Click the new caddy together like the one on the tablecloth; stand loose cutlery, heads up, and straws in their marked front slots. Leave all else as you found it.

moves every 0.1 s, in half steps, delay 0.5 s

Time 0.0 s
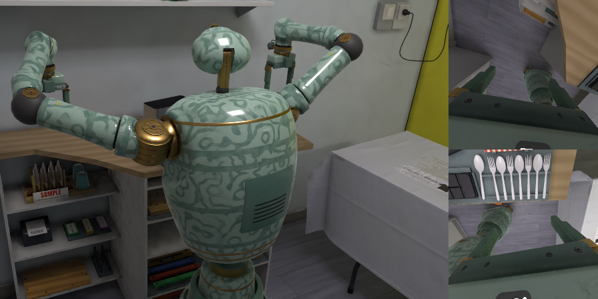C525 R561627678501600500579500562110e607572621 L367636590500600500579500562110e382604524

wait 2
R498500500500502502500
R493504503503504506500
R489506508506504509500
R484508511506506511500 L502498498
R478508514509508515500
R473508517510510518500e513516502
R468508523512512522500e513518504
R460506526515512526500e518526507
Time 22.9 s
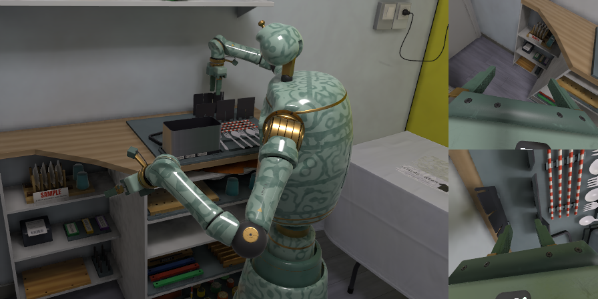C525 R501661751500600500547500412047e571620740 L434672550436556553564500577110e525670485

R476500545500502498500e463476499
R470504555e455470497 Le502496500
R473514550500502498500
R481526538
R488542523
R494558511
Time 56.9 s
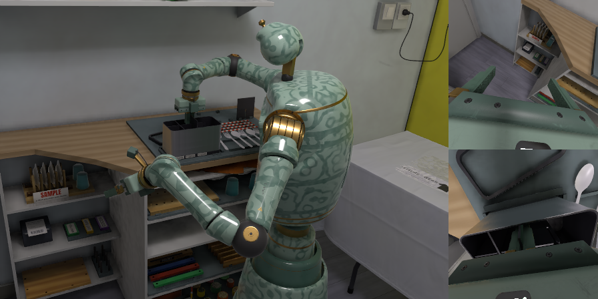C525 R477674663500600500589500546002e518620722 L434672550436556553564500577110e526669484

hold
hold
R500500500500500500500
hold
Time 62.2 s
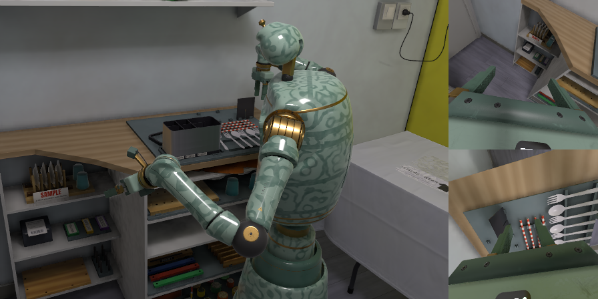C525 R553661746500600500546500411046e618627722 L434672550436556553564500577110e526669484

R485500529498500498500
R477502547496502499500
R471504559
R474514554498500500500e460502526
R479526541
R486542525
R494558511
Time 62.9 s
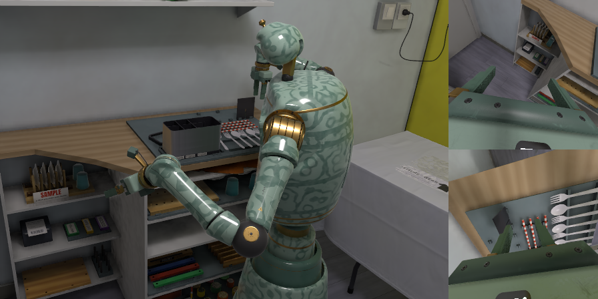C525 R550661750501600499546499411046e614625726 L434672550436556553564500577110e526669484

R499566504
R500564500e505528495
R500552498500500500500
R500536500
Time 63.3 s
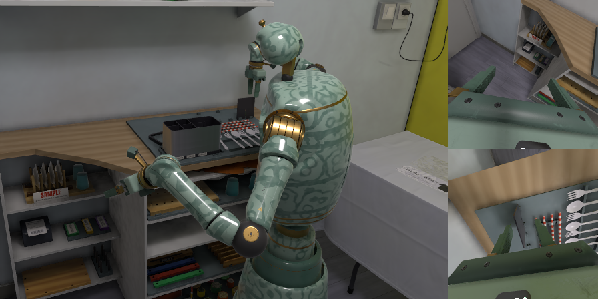C525 R545665761501600497546497411046e608626730 L434673550436556553564500577110e525669484

R502518500
hold
hold
R500500500500500500460
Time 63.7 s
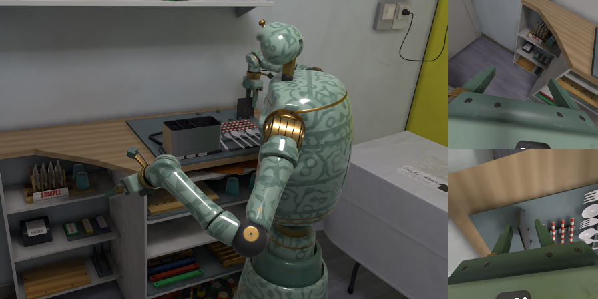C525 R545680761501600497546497411046e608631729 L434673550436556553564500577110e525669484

R500500500500500500460
R500498500500500500460
R500498500500500500486
R500496500
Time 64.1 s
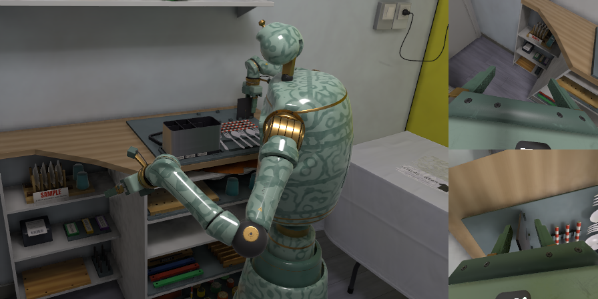C525 R545683761501600497546497411046e608632729 L434672550436556553564500577110e525669484

R500482500
R500464498
R494454491500494500500
R484454481500488500500
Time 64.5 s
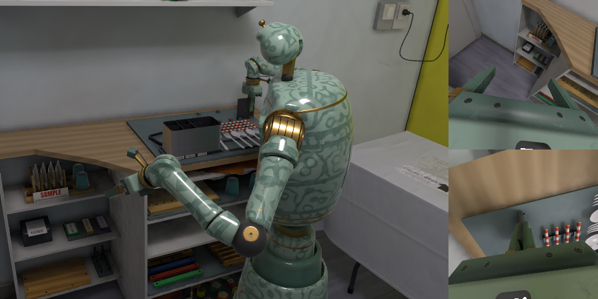C525 R545683761501600497546497411003e608632729 L434672550436556553564500577110e525669484

R472462469500480500500e487490509
R461468459500472500500e478496512
R454470450500468502500
R449470445500464502500
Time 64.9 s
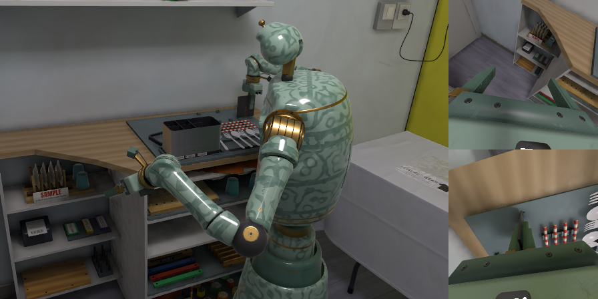C525 R544678761501600497546497411002e608629729 L434672550436556553564500577110e525669484

R448470443500464500500
R451470444500464500500
R451468444500464500500
R449468445500464502500
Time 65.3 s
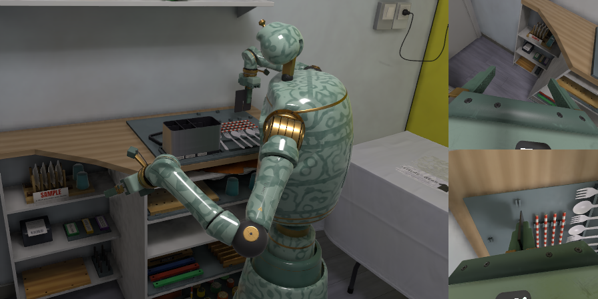C525 R537670753501600498561498421002e604627732 L434672550436556553564500577110e526669484

R448468443500464502500
R448468443500462500500
R451470444500462500500
R451470444500464500500
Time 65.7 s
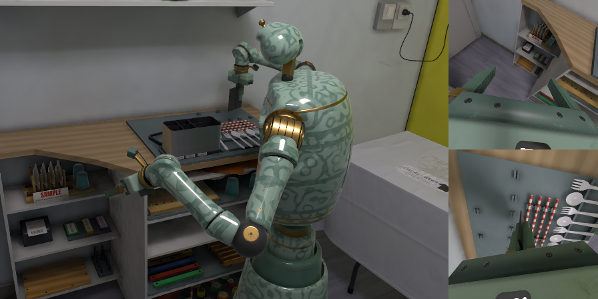C525 R526663741501600499581498441002e594623736 L434672550436556553564500577110e525669484

R450468442500464502500
R450470440500464502500
R451474434500464500500
R453478428498464500500e424480496
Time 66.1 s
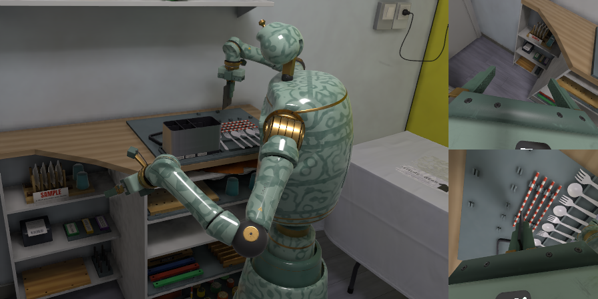C525 R515657729501600500594499466002e581621739 L434672550436556553564500577110e526669484

R457484417498464500500e423476490
R463490405500466500500
R467496401500466502500
R469498400498468502500
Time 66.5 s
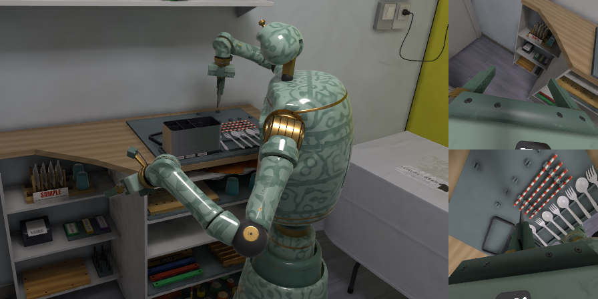C525 R505651717501600501599499490002e569619740 L434672550436556553564500577110e525669484

R471498404498470500500
R473500412498472500500
R479500433498478500500
R487500456498486500500
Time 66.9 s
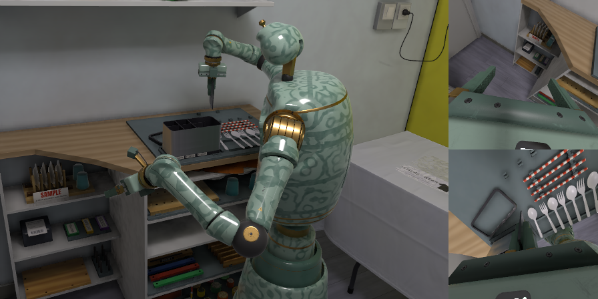C525 R494647696501600501598499520002e546614737 L434673550436556553564500577110e525669484

R496500478
hold
R500498500500500500500
hold
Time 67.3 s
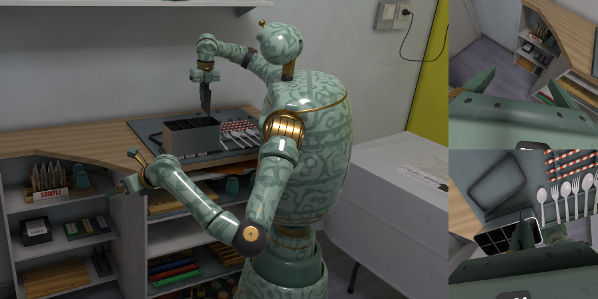C525 R488647676501600501591499542002e530612730 L433673550436556553564500577110e525669484

hold
hold
hold
R506506491500498500500
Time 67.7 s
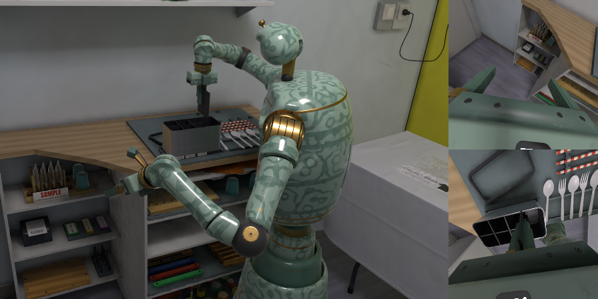C525 R487647672500600500589500545002e528612728 L434672550436556553564500577110e525669484

R513514481
R511524484
R505530493
R502532498498498500500
R500530500
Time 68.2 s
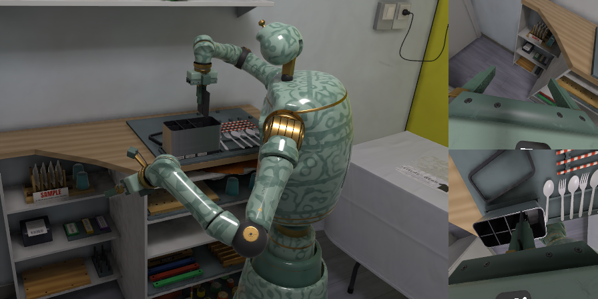C525 R487647672501600500589499546002e527612728 L434672550436556553564500577110e525669484

R500532500
R502536500
R502538500
R500538500
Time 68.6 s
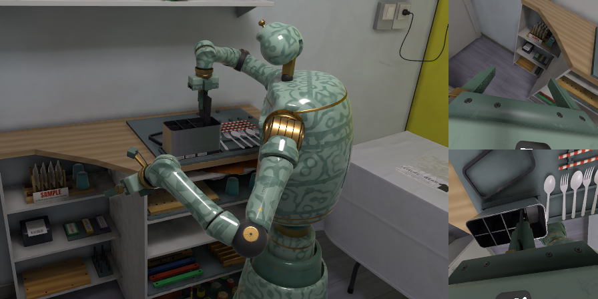C525 R488653669501600500588499547002e526616728 L434673550436556553564500577110e525669484

R500538500
R500536500
R500532500
R500530500
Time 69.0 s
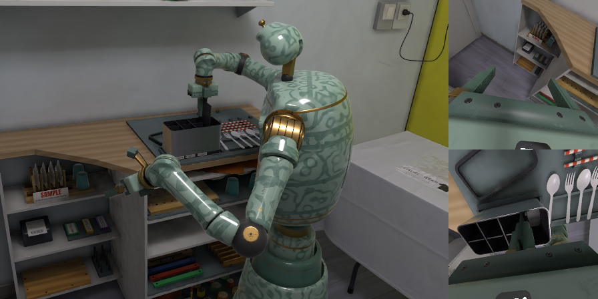C525 R489661669500600500588500547002e527620729 L434673550436556553564500577110e525669484

R500528500
R500526500
R500524500
R500522500
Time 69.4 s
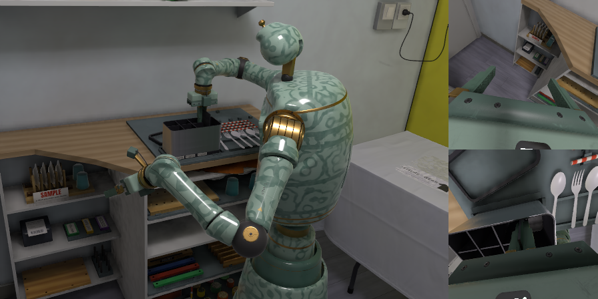C525 R488669669501600500588500547002e528624729 L434672550436556553564500577110e525669484

R500520500
R500518500
R500510500
hold
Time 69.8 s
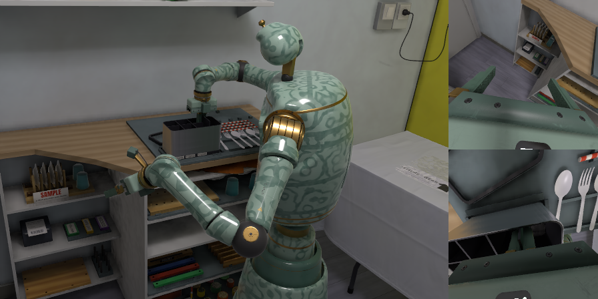C525 R488676669500600500588500547002e528627729 L434672550436556553564500577110e525669484

R500502500502500502500
hold
hold
R500500500500500500500
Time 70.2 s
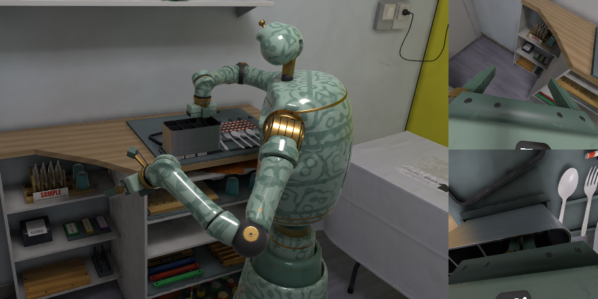C525 R488680669501600499588500547003e528629729 L434672550436556553564500577110e525669484

hold
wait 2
R500498500500500500513
hold
hold
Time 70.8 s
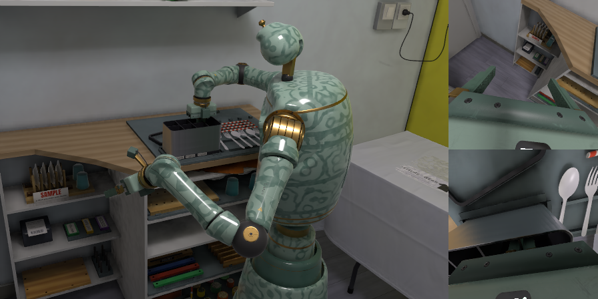C525 R488680669501600499588499547002e528629729 L434673550436556553564500577110e525669484

R502500500
R502494500500500502500
R500476500502500502500
R500452500502500502500
R502424500
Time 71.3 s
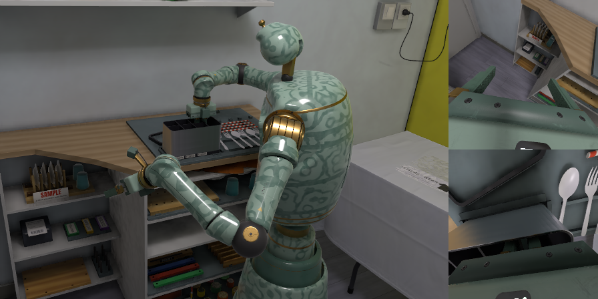C525 R488680669501600499588499547015e528629729 L434673550436556553564500577110e525669484

R500410502500502500500
R497418505500504500500
R489440508500508500500
R480466514500516500500
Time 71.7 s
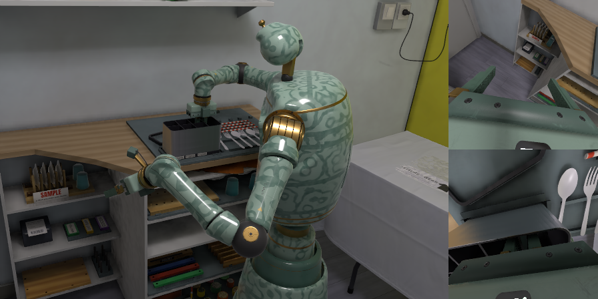C525 R488676669500600500588500547015e528626729 L434672550436556553564500577110e525669484

R470488522500526500516
R461500530500532500500
R455506533500536500500
R455510533500538500500
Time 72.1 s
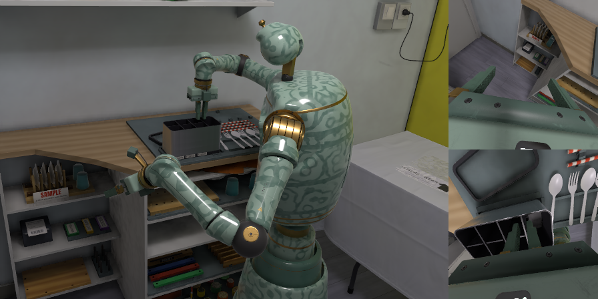C525 R487659670500600500589500545015e527617728 L434672550436556553564500577110e525669484

R457514533500538500500
R459522530500538500500
R461528528500538502500
R464532525500536502500
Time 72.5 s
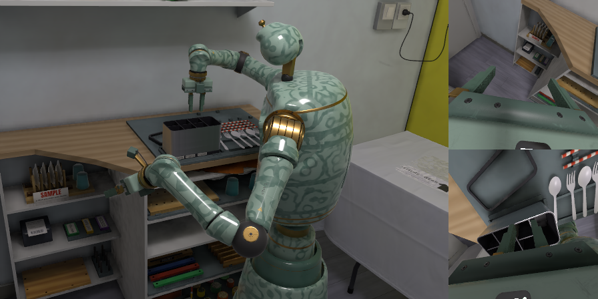C525 R480656675500600500597500526031e526617728 L434673550436556553564500577110e525669484

R466532527500536502500
R465532527500538502500
R465532527500538500500
R464534525500538500500
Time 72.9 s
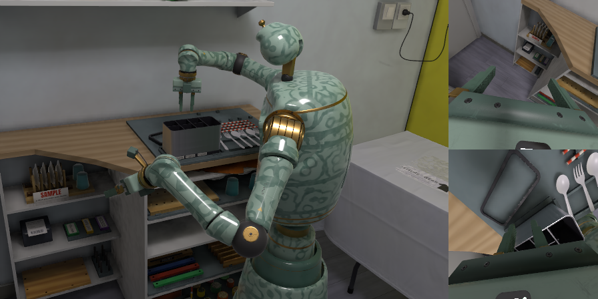C525 R470661682501600500600499496031e525620727 L434672550436556553564500577110e525669484

R466534525500536502500
R465532527500536502500e488526488
R466532527500536502500e485526487
R468532524500536500500e485522487
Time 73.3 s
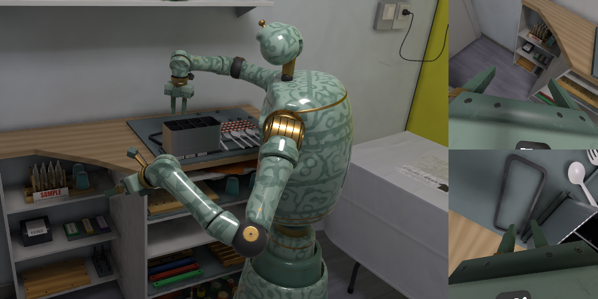C525 R462668688500600500595500468031e522624726 L434672550436556553564500577110e525669484

R471526520500532500500
R479518516502522502500
R488510511502514502500
hold
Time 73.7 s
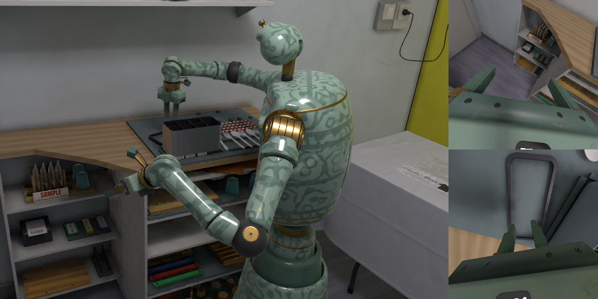C525 R454676693500600500582499443031e519629723 L434672550436556553564500577110e525669484

R500500500
hold
hold
hold
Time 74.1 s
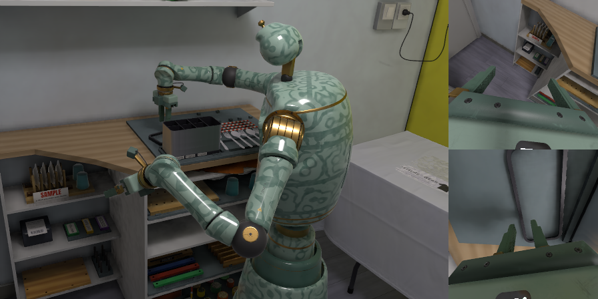C525 R449681698501600500568500427031e517632721 L433673550436556553564500577110e525669484

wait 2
R497512505498500500500
R494526509
R496536509
R497540507
R498534502
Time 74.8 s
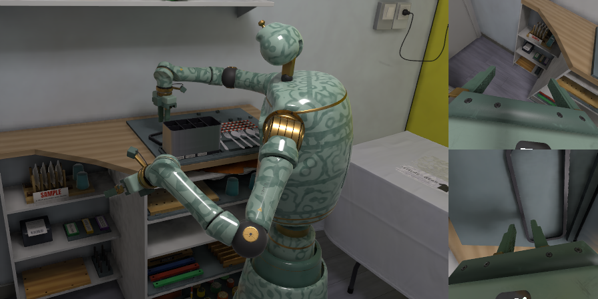C525 R448682698500600500567500426031e517632720 L434673550436556553564500577110e525669484

R500526500
R502514500
hold
hold
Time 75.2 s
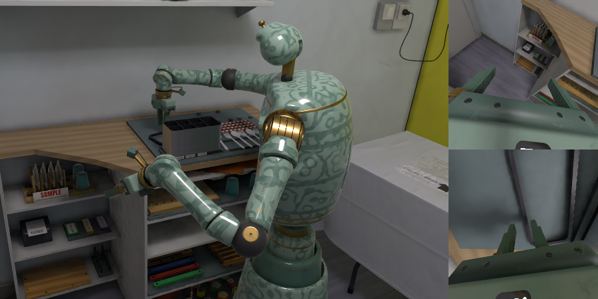C525 R447688699500600499567499426031e517635720 L434673550436556553564500577110e525669484

R500498500500502500468
hold
hold
hold
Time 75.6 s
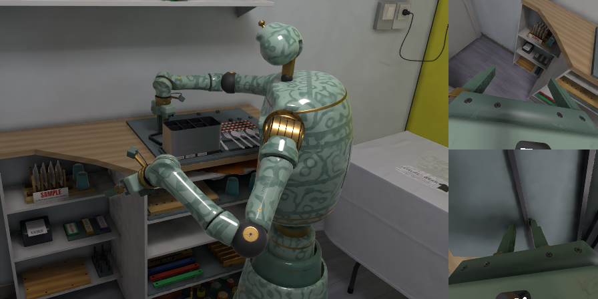C525 R447693700500600499567499426031e517637719 L434673550436556553564500577110e525669484

R502496500
R502482500
R502460500
R502432500500504500500
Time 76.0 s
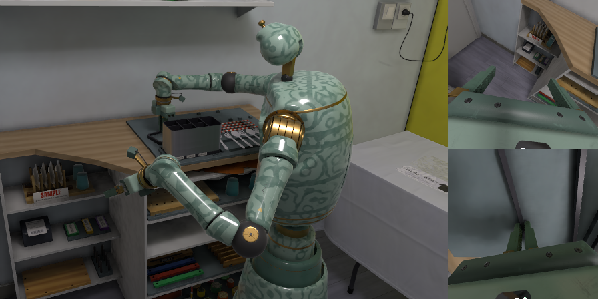C525 R447693700500600499567500425008e517637719 L434673550436556553564500577110e525669484

R506410499500510500500
R508398498500514500500
R508398498500514500500
R509414494500514500500
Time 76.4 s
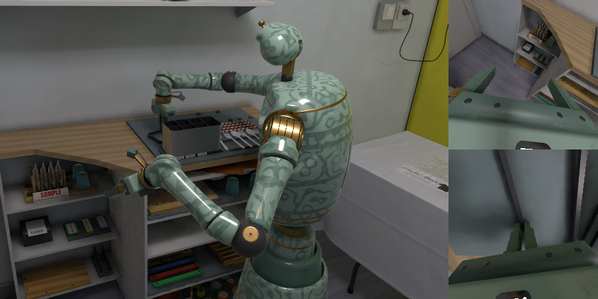C525 R447689700500600500567500425008e517635720 L434673550436556553564500577110e525669484

R511434486500512500500
R520458466500510498500
R526478446500508498500e497502496
R535492426500508500500
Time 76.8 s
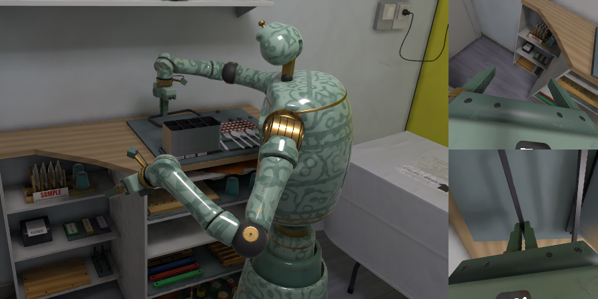C525 R448668699499600500560500420008e517624721 L434672550436556553564500577110e525669484

R540500411498508500500
R541502408498508498500e488502490
R540502413500508498500
R530500433500506500500
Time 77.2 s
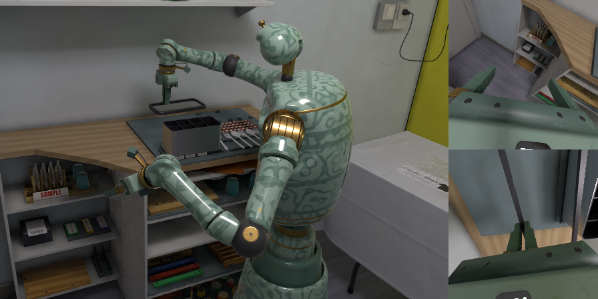C525 R452657692500600500553500415008e516620721 L434672550436556553564500577110e525669484

R520500457
R510500478498502498500
hold
hold
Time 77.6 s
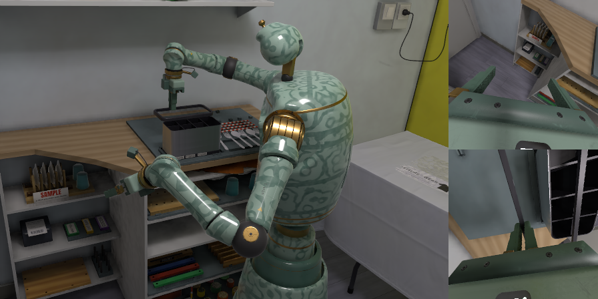C525 R461658673499600500547500412008e514621719 L434673550436556553564500577110e525669484

hold
hold
hold
hold
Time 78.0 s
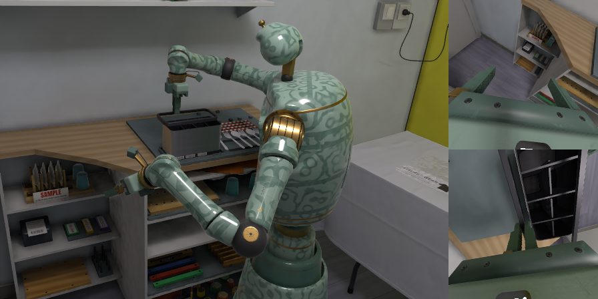C525 R463658667500600500545500411008e512622717 L434672550436556553564500577110e525669484

R515500495500498500500
R529502490
R527508491
R517514495
R507518497
R504518499
R502516500
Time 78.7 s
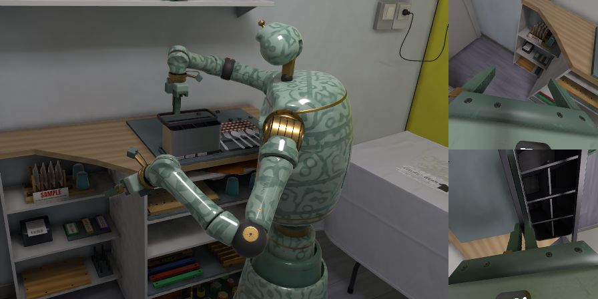C525 R464658667500600500546500411008e513622717 L433673550436556553564500577110e525669484

R500514500
hold
R500504500
hold
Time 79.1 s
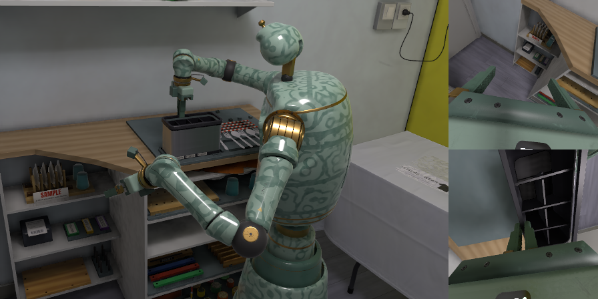C525 R468661665500600500546500411008e514625719 L434673550436556553564500577110e525669484

hold
R502502500
R502500500500500500514
hold
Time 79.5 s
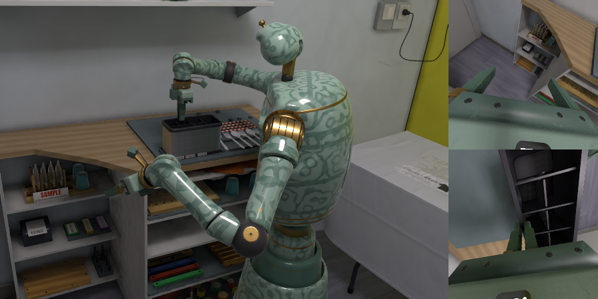C525 R468663665500600500546500411008e514626719 L434672550436556553564500577110e525669484

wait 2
R500494502
R500480500
R504468497
R515472491
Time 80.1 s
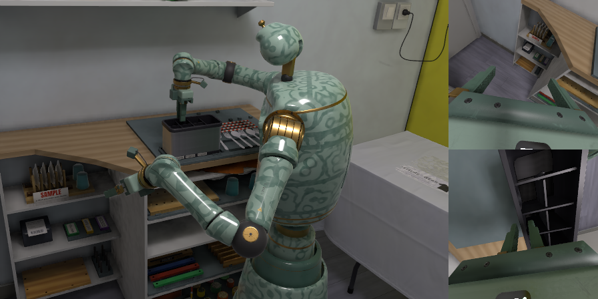C525 R469663665500600500546500411022e514626719 L434673550436556553564500577110e525669484

R527482483500498500540
R541494472500498500540
R552502463500500500540
R543510471500500500534e500506500
